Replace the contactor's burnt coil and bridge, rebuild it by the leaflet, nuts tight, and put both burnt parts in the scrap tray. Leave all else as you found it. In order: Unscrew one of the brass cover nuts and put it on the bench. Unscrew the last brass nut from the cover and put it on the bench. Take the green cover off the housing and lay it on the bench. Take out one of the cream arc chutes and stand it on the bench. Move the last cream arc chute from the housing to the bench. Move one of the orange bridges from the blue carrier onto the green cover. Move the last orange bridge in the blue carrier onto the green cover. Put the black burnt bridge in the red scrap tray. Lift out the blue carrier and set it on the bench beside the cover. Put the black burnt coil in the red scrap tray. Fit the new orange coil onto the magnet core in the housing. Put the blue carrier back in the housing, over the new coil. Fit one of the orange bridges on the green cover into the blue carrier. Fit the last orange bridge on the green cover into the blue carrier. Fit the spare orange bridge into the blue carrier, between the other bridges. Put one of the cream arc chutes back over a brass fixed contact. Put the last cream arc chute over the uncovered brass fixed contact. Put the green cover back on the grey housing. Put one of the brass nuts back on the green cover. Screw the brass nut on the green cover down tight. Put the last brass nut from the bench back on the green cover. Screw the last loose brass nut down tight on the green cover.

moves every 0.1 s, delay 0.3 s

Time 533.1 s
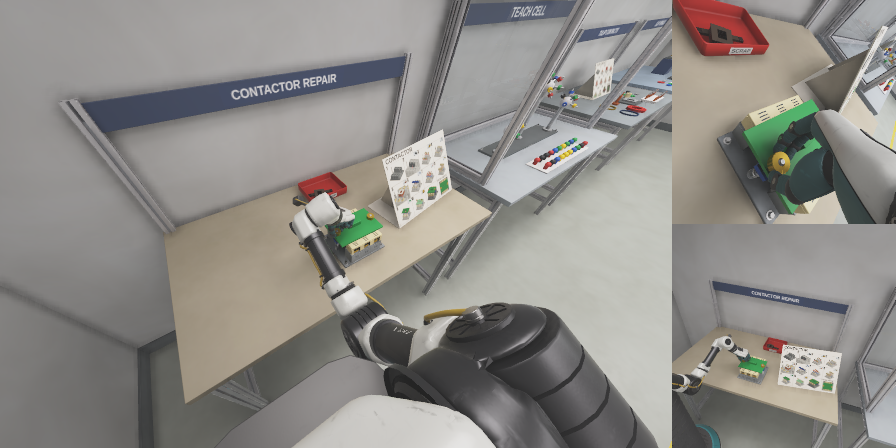C546 R500650384499600500558501582020t516530624i525565625m506565625r490542556l478541551e514626292 E468546

R501498498500503500500t501509498i498495499m500496499r500501500
Rt501510497
Rt500511497i498494498m500496498
R500499498500499500500t500506498i500496499m500498499
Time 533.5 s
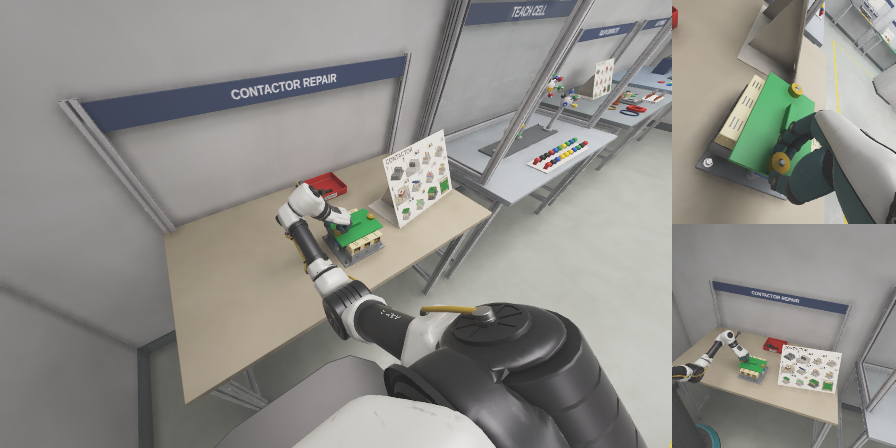C546 R500650383500600500591500541020t516529624i524565625m506565625r490543556l478542551e506619299 E468546

R500499498500498500500t500501500i500499500m499500500
R500499498500487500500t500498500i500502500m500502500
R500499498500466500500t500497500i500503500m500504500
R500499498500448500500
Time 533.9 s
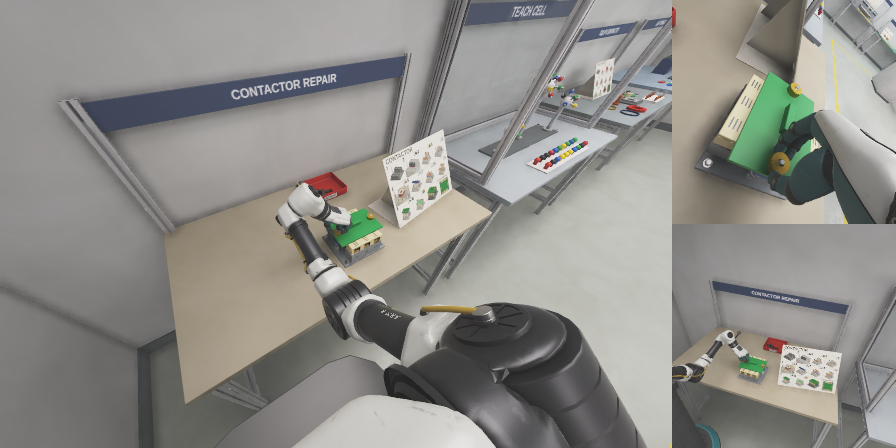C546 R500650383500600500591500541021t516529624i524565625m506565625r490543556l478542551e506619299 E468546

R500498498500441500500m500501500
R500498499501439501500
R500498500501439501500
R500498499501439501500
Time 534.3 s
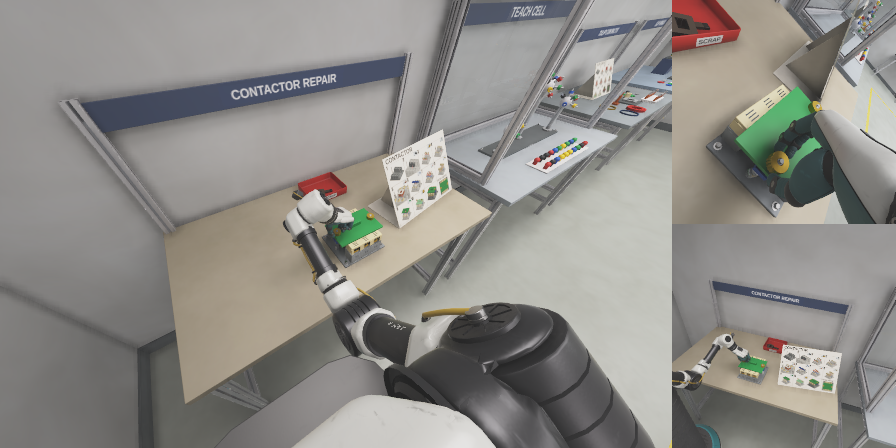C546 R500650383500600499561500580027t516526624i524568625m506569625r490543556l478542551e511625294 E468546

R499498499501441500500
R499498499500442501500
R499498499500441501500
R499498499500442501500
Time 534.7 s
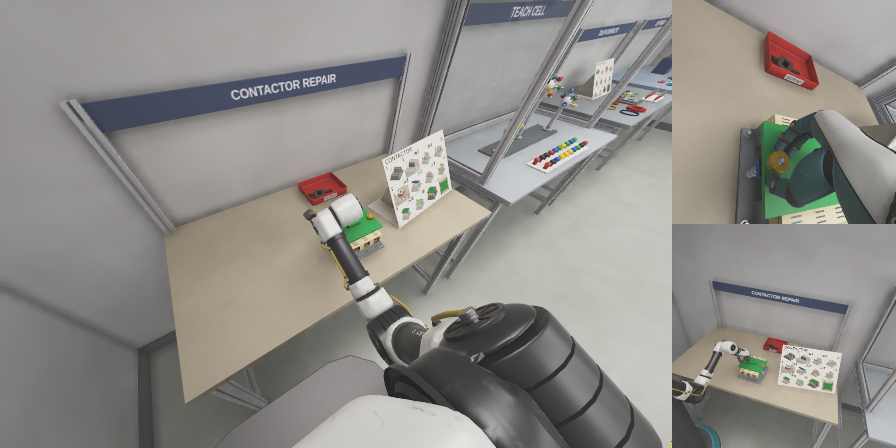C546 R500650384501600500483500598028t516526624i524569625m506568625r490543556l478542551e529630290 E468546

R499498499500442501500
R499498499499442501500
R499498499499442501500
R499497499500446501500
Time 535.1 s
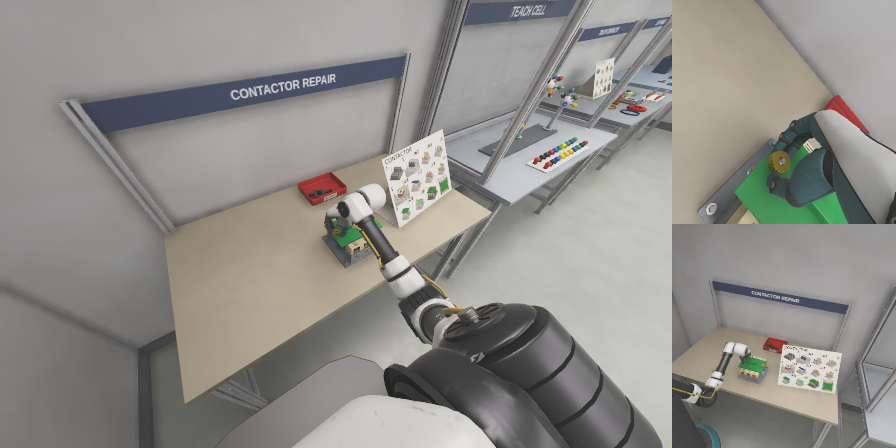C546 R500650384501600500417501556028t516526624i524569625m506568625r490543556l478542551e547624299 E468546

R499497499500465501500
R499497499500485501500
Rt499499500r500498502l500499502
R500497498m500501500r500498504l501498503
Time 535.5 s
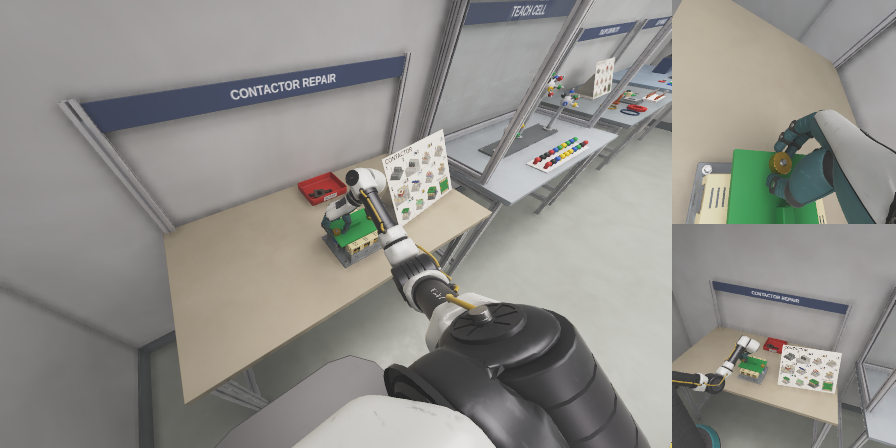C546 R500650383500600500401500485027t517526624i524568625m506568625r490543556l478542551e544613313 E468546

Ri500501500r500500504l501497504
Rt499504500i499495500m500496500r500499508l501498507
R499498499500502500500
R499498499500506500500
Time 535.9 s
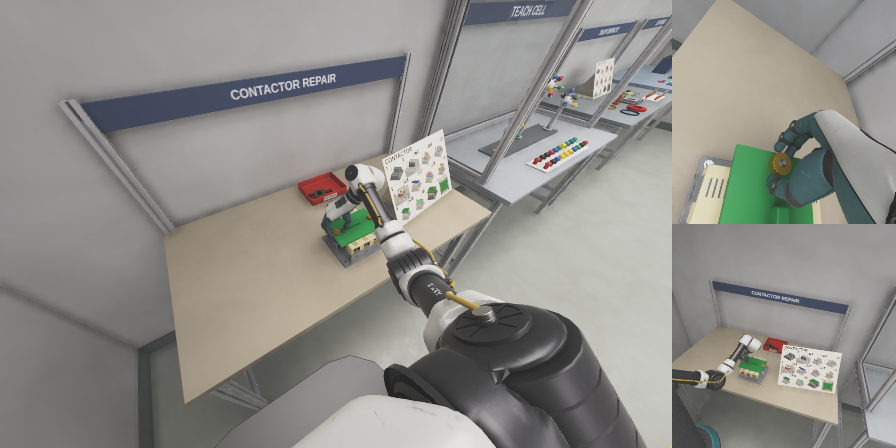C546 R500649384500600500402500479028t516525624i524568625m506569625r490541559l478540553e541611316 E468546

R500498499500512500500t500499500i500499500m501500500
R501499498500525500500t501506499i500497499m500498499r500500499l500500499
R501499498500541499500t501513497i499494498m500495498r500500497l500500497
R501499498500552499500m499494498l501500497
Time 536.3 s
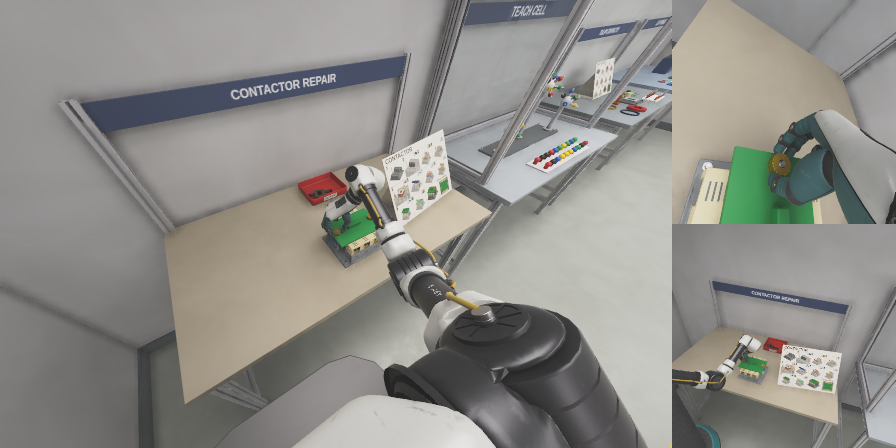C546 R500649384500600500401500484023t515527624i524565626m506566625r490540566l479539560e542612315 E468546

R500499498501557500500t501511497i499493498m499492497r500500497l501501497
R500499498501558500500t501512497i498491498m500491497r500500497l501501497
R500499499501558500500t501513496i498491497m500491497
R500499499500558500500r500500497l500500498
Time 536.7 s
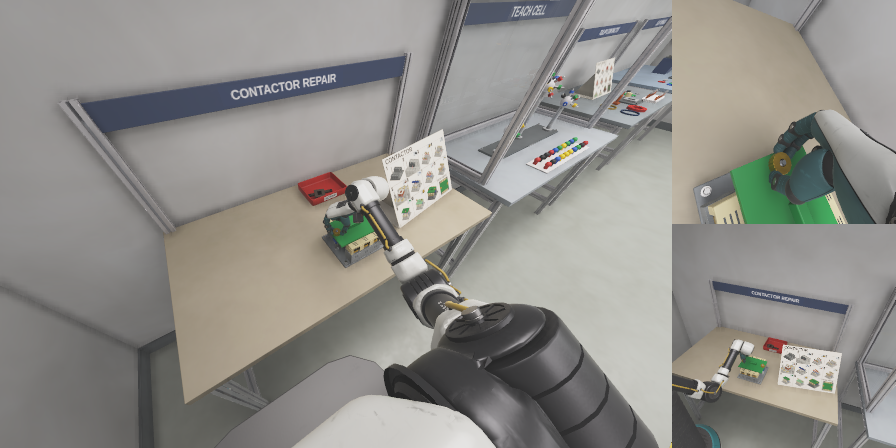C546 R500650383500600499408501540021t515530624i524565625m506567625r490540563l479539557e549618306 E468546

R500499499500558499500l500500498
R500498499500557499500r500501497l500500498
R501498499500557499500
R501499499500558499500r500501498l500501498
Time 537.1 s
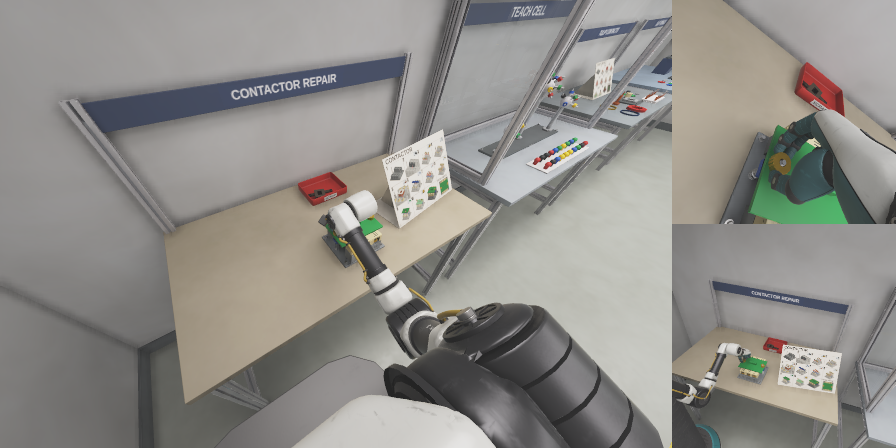C546 R500650383499600500465500594020t516531624i524565625m506566625r490540560l479540554e541628293 E468546

R501499498499557498500
R501498498499557499500
R501498498500557499500t499513496r499501499l500501500
R501498498500546499500
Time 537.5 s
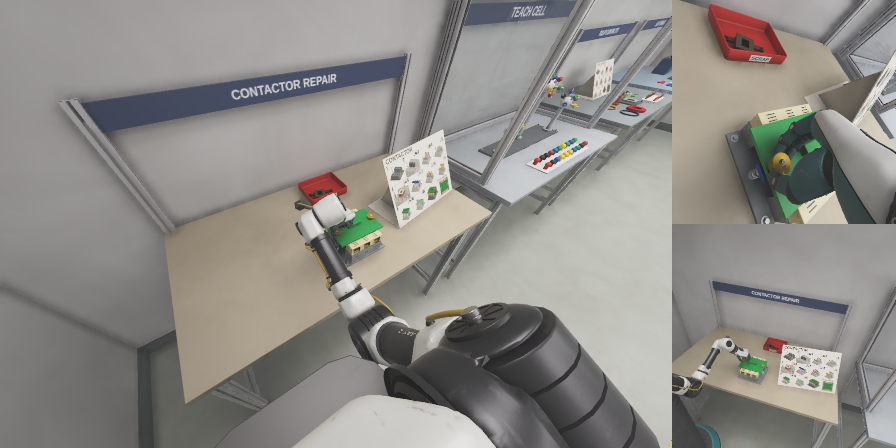C546 R500650384499600500542500591020t517530624i524565625m506566625r490541557l478540552e520629290 E468546

R501498497500525499500
hold
hold
hold
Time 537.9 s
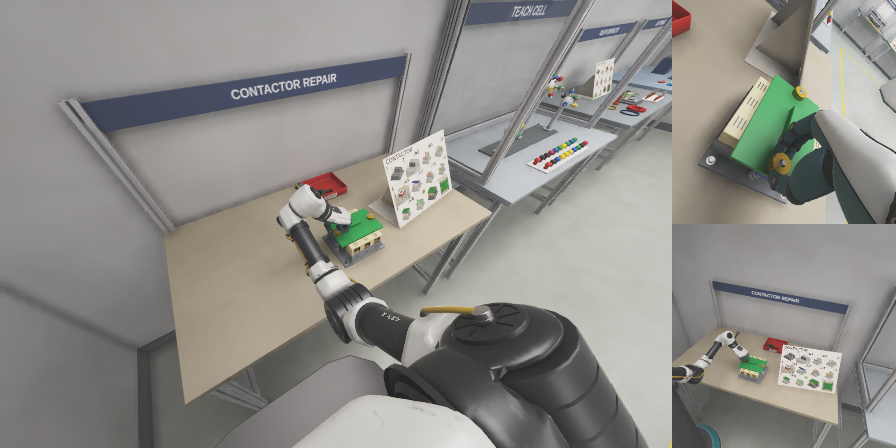C546 R500650384500600501590500543020t517529624i524564625m506565625r490542556l478542551e507620298 E468546

R501498497499499500500t499507498i499496499m500496499
R501498497499494500500t499500500i500499500m500500501
R501498497499475500500t500498500i500502500m500502500
R501499497499454500500t500498500i500502500m500503500
R501499497500441500500
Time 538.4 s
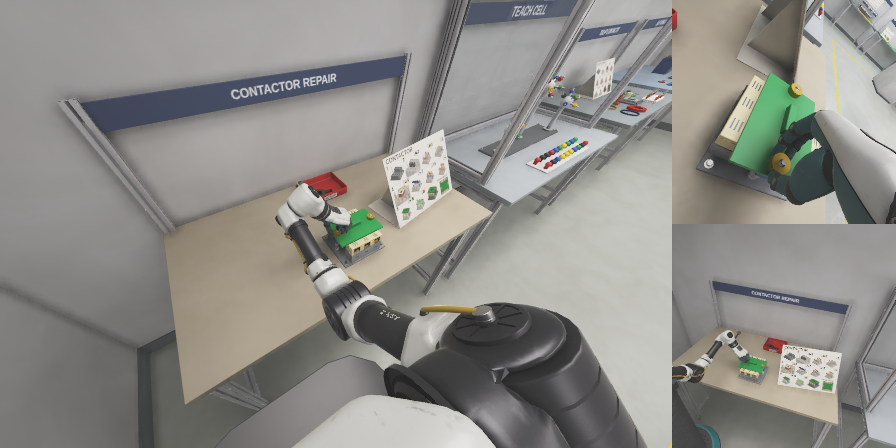C546 R500650383500600501591500541021t517529624i524565625m506565625r490542556l478542551e506619299 E468546

R501498499501439500500m500501500
R500498500501439500500
R499498500501439500500
R499498499501439501500i500499499
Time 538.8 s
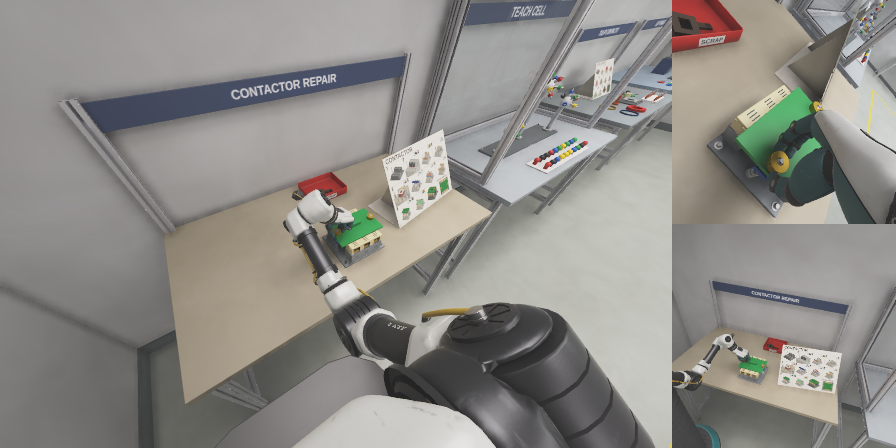C546 R500650383500600499559501580026t517527624i524568625m506568625r490542556l478542551e513626292 E468546

R499498498500440501500
R500498498500441501500
R500497499500441501500i499499500
R499497499500441501500i499498500
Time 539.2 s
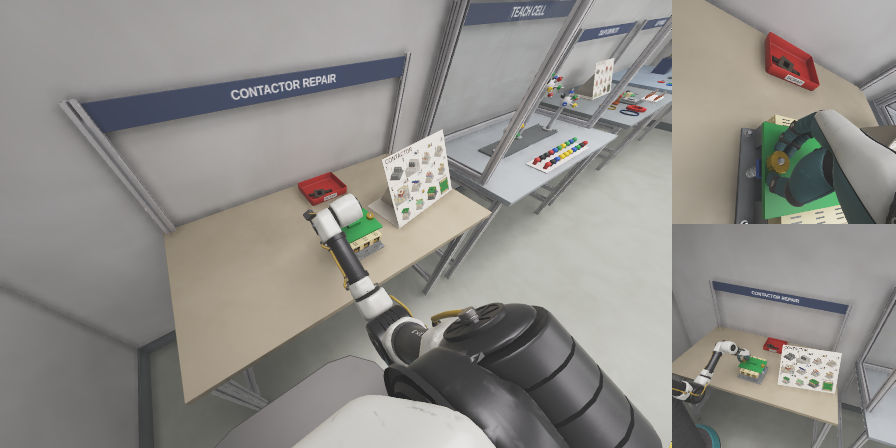C546 R500650384501600500482500598026t517527624i524568625m506568625r489542556l478542551e532630291 E468546

R499497499500441501500
R499498499500441502500i500497500
R499497499500442502500
R499497499500455502500
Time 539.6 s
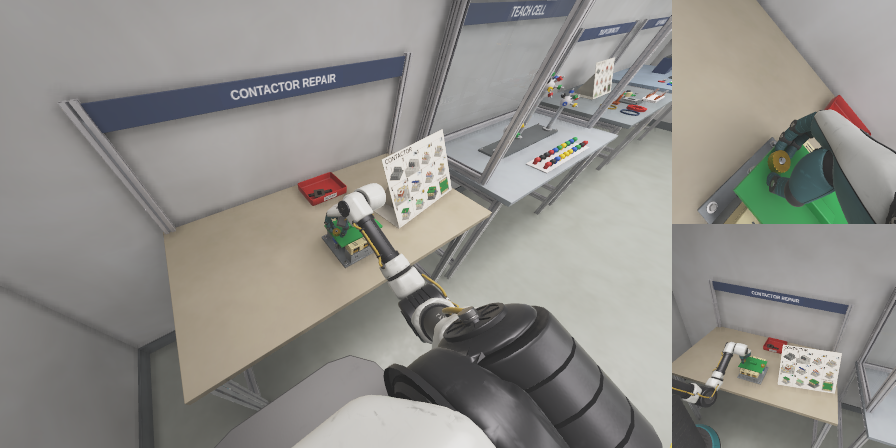C546 R500650384502600500417502556027t517527624i523569625m506568625r489542556l478542551e548622301 E468546

R499497498500477501500
R500497498i500501500
hold
hold
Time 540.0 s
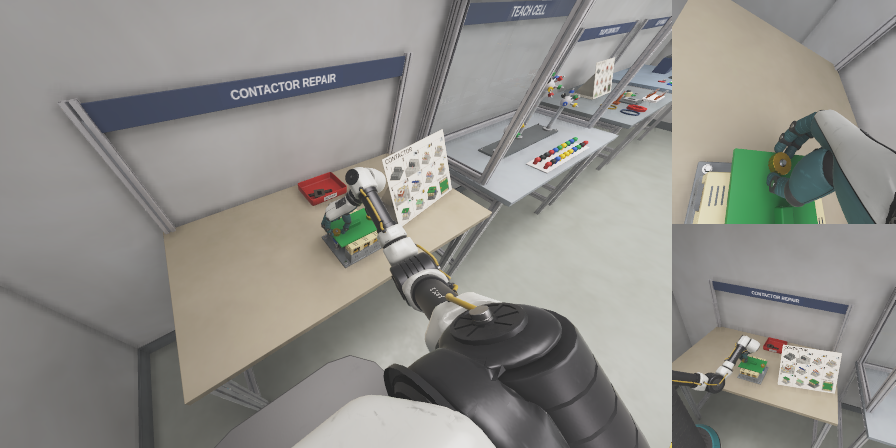C546 R500650384500600500401500484026t517527624i523567625m506568625r489542556l478542551e542612314 E468546

R499498499500501500500t498503500i500496500r501498510l501497508
R499498499500503500500
R499498499500509500500t498503500i500496500
R500498499500518500500t500502500i500500499m500498500
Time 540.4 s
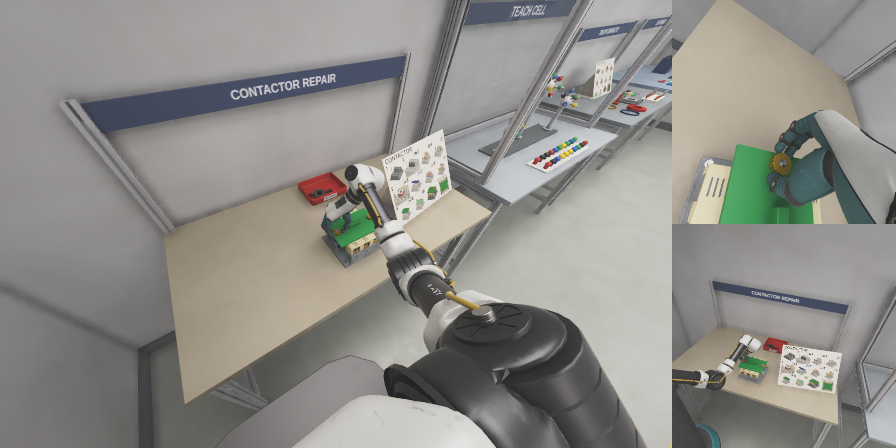C546 R500649383500600500402500478026t517527624i523568625m506569625r489542556l478542551e541611316 E468546

R501499498500533500500t501507498i499498499m500496499r500500498l500501499
R500499498501547500500t501508498i499497499m500495499r500500497l501500497
R500499498501555500500t502508498i499495499m500496498l501500497
R499498498500558500500t502509498i499493499m500495498r500500497l501501497
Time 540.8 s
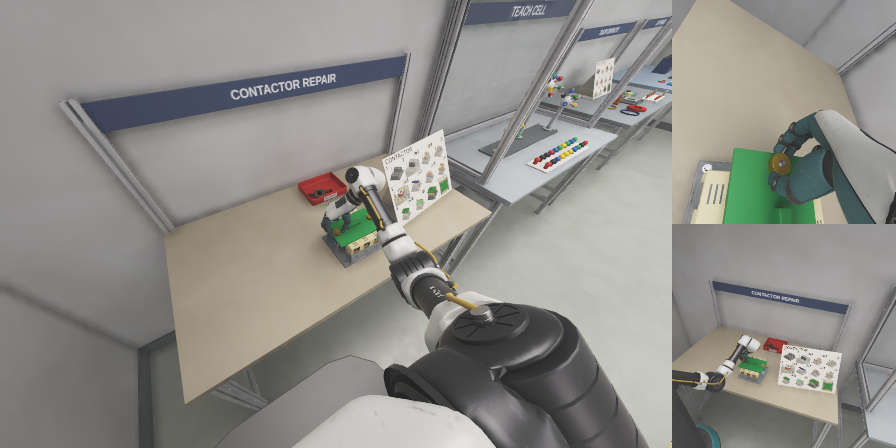C546 R500649383500600500400500491023t515528624i524565625m506568625r491540566l479539559e544613313 E468546

R499498498500558500500t502510497i499493498m500494498r499500497l500500498
R499499499500557500500t502512497i499492498m499493498l500500498
R499499499501558500500t502513496i498492497m499492497r500500497l500500498
R500498499500559499500t503513496i498492498l500501498
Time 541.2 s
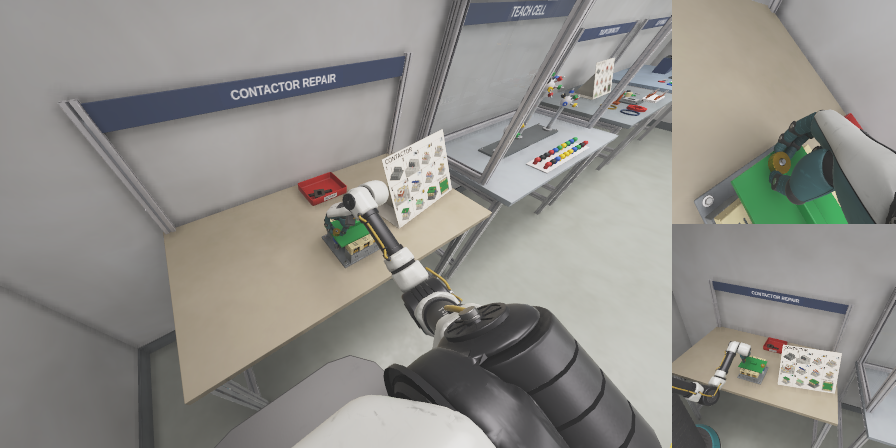C546 R500650384500600500418500557021t515530624i524566625m507567625r491540563l479539556e549622301 E468546

R500498499500558499500r500501497l500501498
R502499499500558498500
R500499499500558498500
R500498499499558498500t507513496m500494498r500501499l500501499
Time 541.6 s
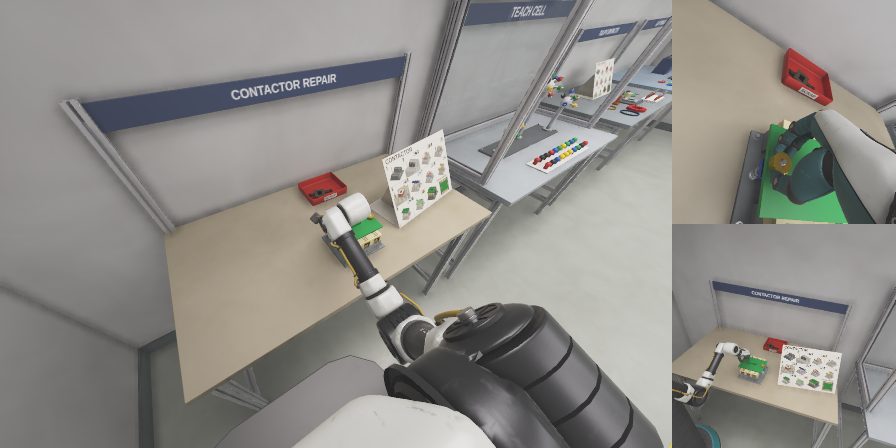C546 R500650383498600500483500599020t514531624i524565625m506568625r490540559l479540553e532630290 E468546

R500498499500558499500
R499498500500554499500
R498498500500535500500t511513497i498490497m500498500r499501499
R499498501500515500500
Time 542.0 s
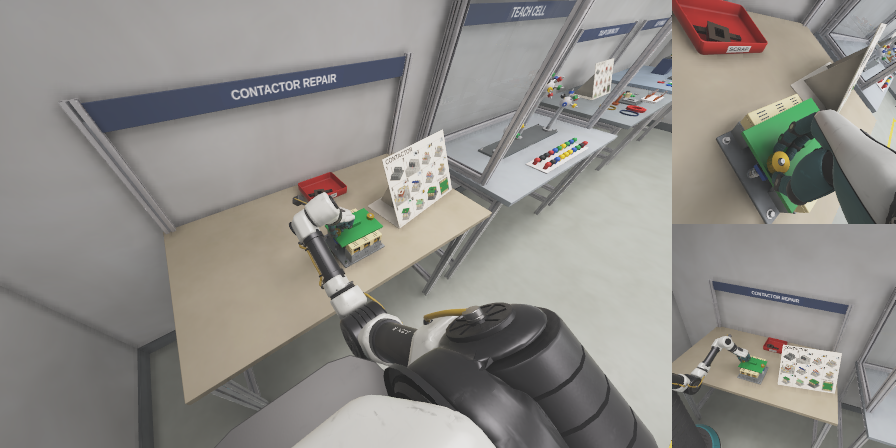C546 R500650383499600500559501581019t511531623i524566625m506564624r490541557l478541552e513626292 E468546

Rt512513496r500501499
hold
R500498500500500500500
R499498500500499500500t506507499i499495499m500499500
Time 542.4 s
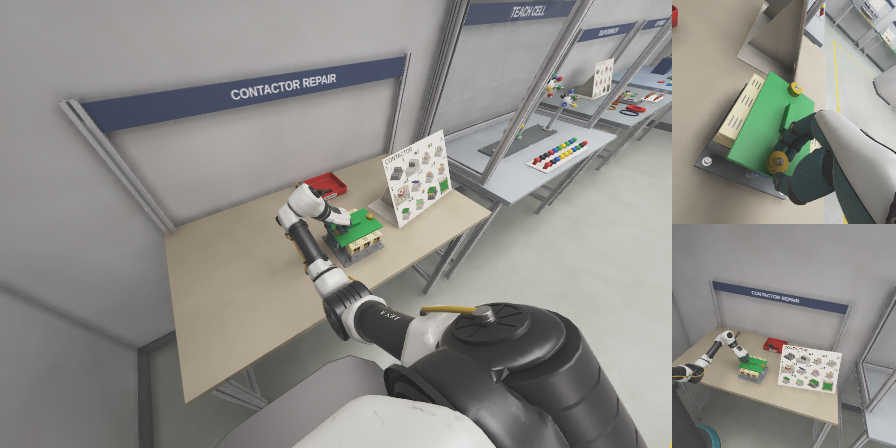C546 R500650383500600500591500542018t511531623i524566625m506564624r490542556l478541551e506619299 E468546

R499498501500498500500t499500500i499500500m500501500
R500498500500487501500t499498500i500502500m500502500
R500498500500469501500t500497500i500503500m500504500
R500499499500455500500
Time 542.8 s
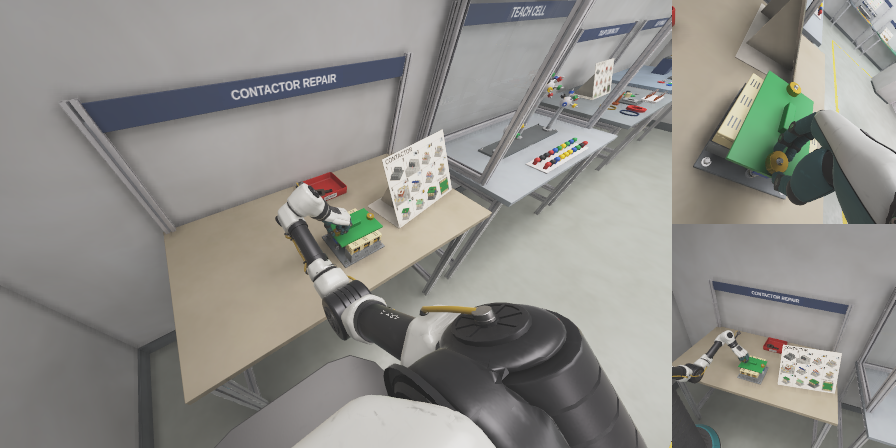C546 R500650383500600500591500542019t512531623i524566626m506564624r490543556l478541551e505619300 E468546

R501498498501450500500m500501500
R501498498501449500500
R501498498501448500500t500499500r500499501
R500498499500448500500t502498500r500499502l501498503
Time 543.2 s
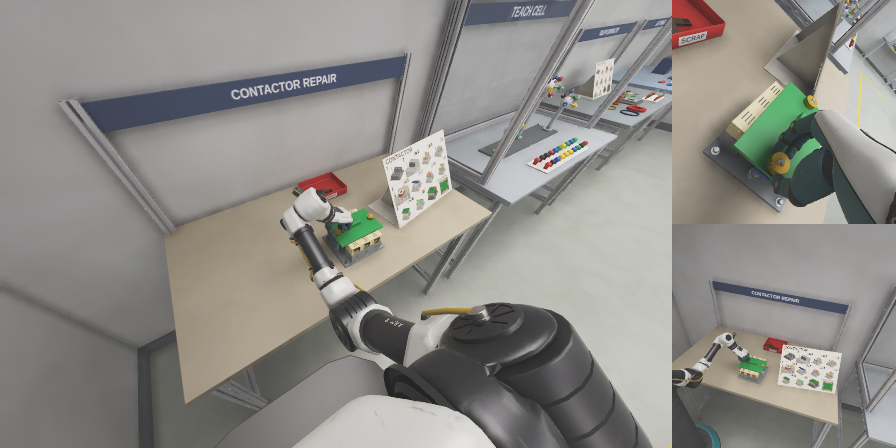C546 R500650384500600499570501571025t511528624i524569626m506567625r490543556l478541551e510624294 E468546

R500498499500448501500t503498501m500501501r500498506l501498505
R500498499500449501500t503498501
R500498499500449501500
R500498498500460501500r500500502l500500502
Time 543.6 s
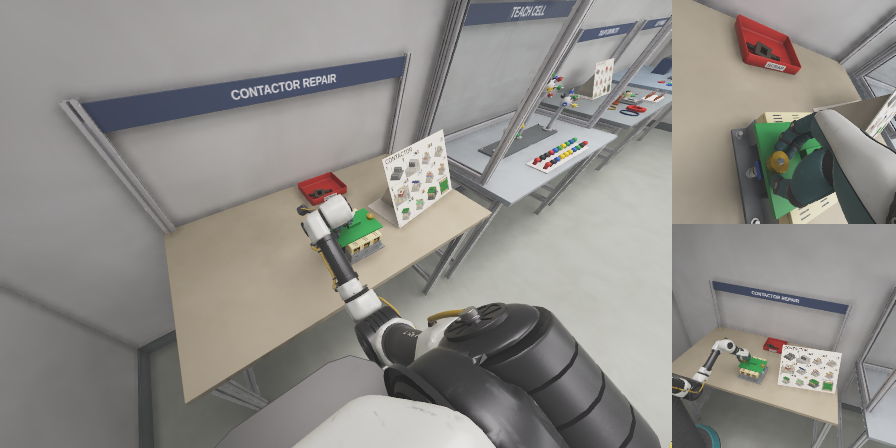C546 R500650384501600500507500600027t511527624i524569626m506567625r490542557l478541552e525630289 E468546

R499497499500478501500r500500502
Rm500501500r500500502l500500502
Rr500500502l500500502
Rr500500502
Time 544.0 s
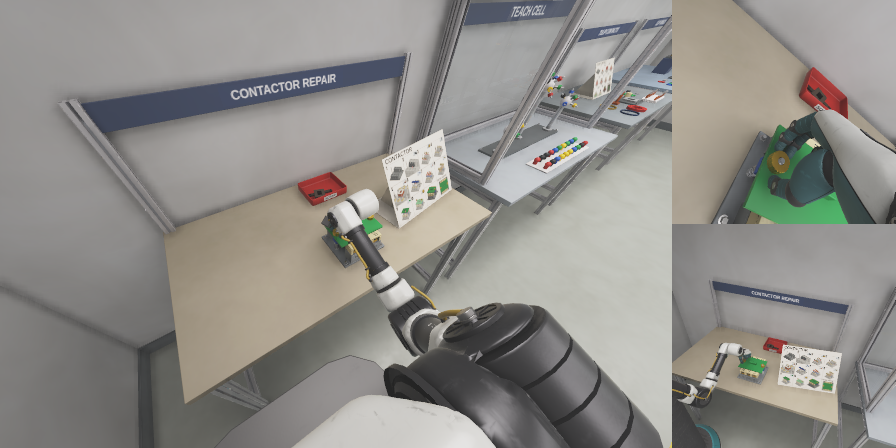C546 R500650384501600500444500583029t514525624i524569626m506569626r490540562l479539556e543627294 E468546

Rt501506500i500494500m501495500r500500502l500500501
R501499499500501500500
R500499499500503500500i500494500m500494500
R500499498500509500500t500503499i499497499m500498499
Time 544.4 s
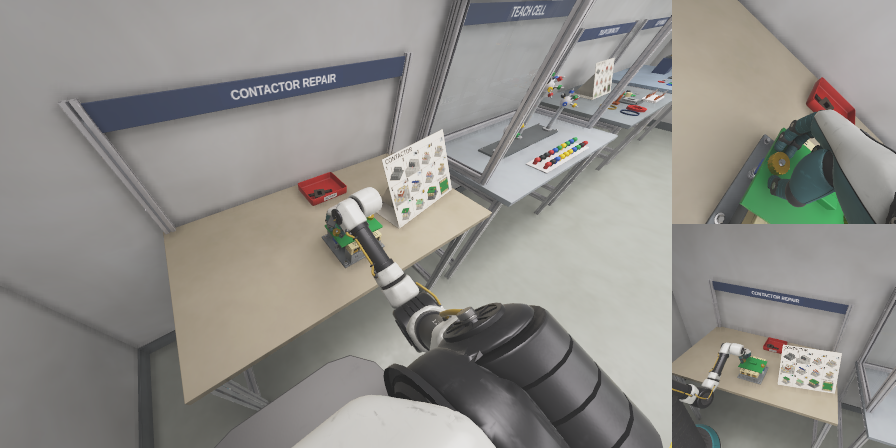C546 R500649383500600500439500579030t514525625i524570626m506569626r490540565l478539559e545626295 E468546

R500499498500517500500t501510497i498494498m499495497r500500497l501500498
R500500498500533500500t502516495i498492497m499492496
R499499498500547500500r500500497l501501497
R499499498500556499500t503515495i498490497m500492497r500500497
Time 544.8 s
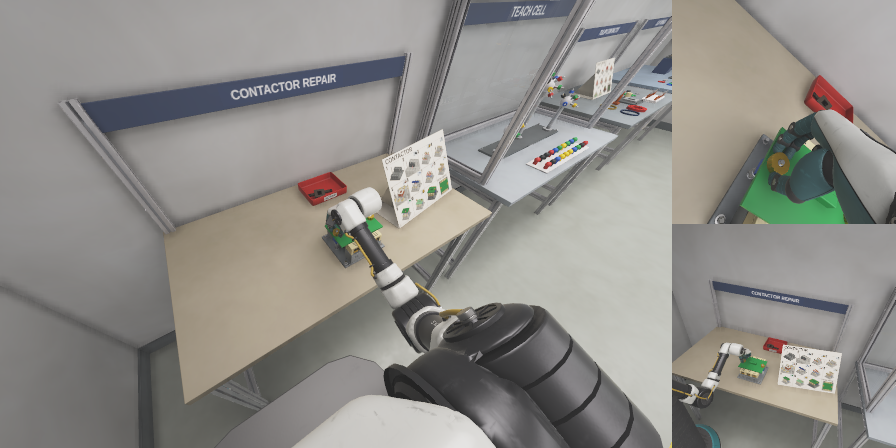C546 R500649383500600500443500582023t515528625i525566626m507567626r490540566l478539559e544627295 E468546

R499499499500559499500i498490497l500500498
R500499499500560499500t508514496m500491497r500500497l500500498
R498498499500560499500t510514496i498489497m500493498r500500497l500500498
R497498499500560499500
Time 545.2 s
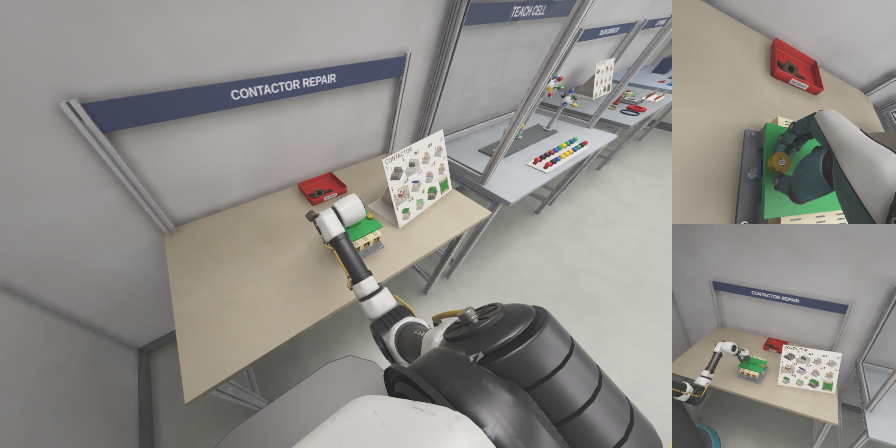C546 R500650383499600500497500600019t510532623i525566625m506566625r490540562l479540556e528630289 E468546

R496498500500557500500t513513497i498488497m500498500r500501497l500501498
R495498501500539500500
R496498502500518500500t514512496l500501498
R497498502t515510498i497491497m499500500r499501499
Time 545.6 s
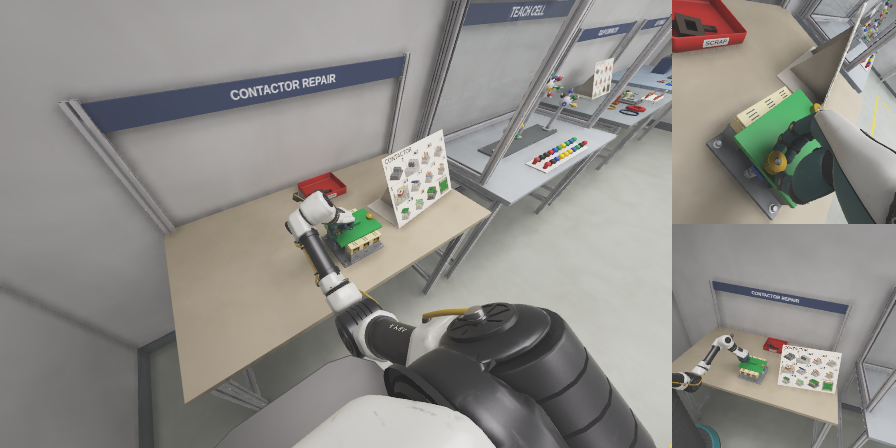C546 R500650383500600500571500570014t508534622i524565625m506559623r491540559l479540554e510624294 E468546

Rt514505499i497493498m500501500l500501499
Rt513503500i497494498m500502501r499501499
Rt507502500i499496499m500501500
Rt500501500i501499500m500499500r501500500l500499500
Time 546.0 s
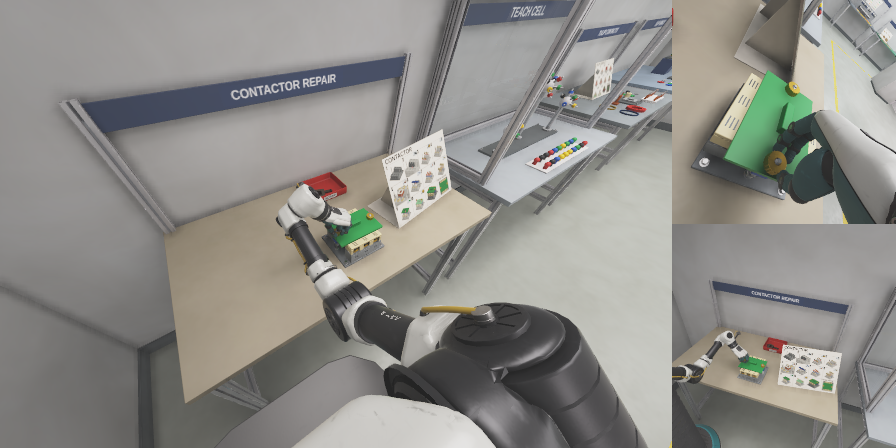C546 R500650383500600501591499541012t507535622i525565626m506560624r490541557l478541551e505619299 E469546

Rt499499500i502502500m500501500
Rt500496500i501503500m500503500
Rt503490501i500508500m500509500r500499502l501500501
Rt508488501i499506499m500510500r499499504l501498503
